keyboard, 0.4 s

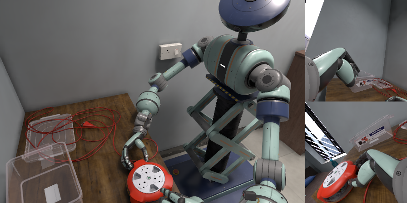R -53 670 535, 39 37 -84, -90 -6 -44, 49, tips 19 15 124, 21 78 126, 3 80 126, -13 73 121. L 34 484 296, -63 37 68, 71 62 33, 0, tips 21 -44 80, 18 -48 125, 6 -43 74, -10 -40 66. Camera 708, 0 57 82, 100 -1 0

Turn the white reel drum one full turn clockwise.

R> d1 f1 w1 x14 ring 0 0 1
